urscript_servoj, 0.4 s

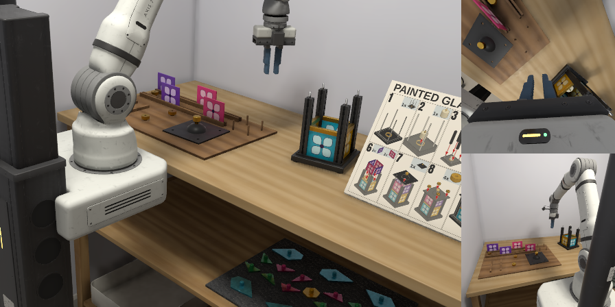R joints 5 24 95 0 61 -60, 597 -51 218, 0 0 -100, 82 -58 0, 17. Torso joints 508. Base. Camera -670 -1005 626, 70 60 -39, 67 -74 6
servoj([0.0949, 0.4171, 1.6611, -0.0010, 1.0591, -1.0494])
rq_move(216)
set_torso([0.508])
set_base([0.000, 0.000, 0.0000])

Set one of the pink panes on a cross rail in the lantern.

servoj([-0.1262, 0.4355, 1.7372, 0.0049, 0.9674, -1.2217])
set_base([0.000, 0.000, -0.0003])
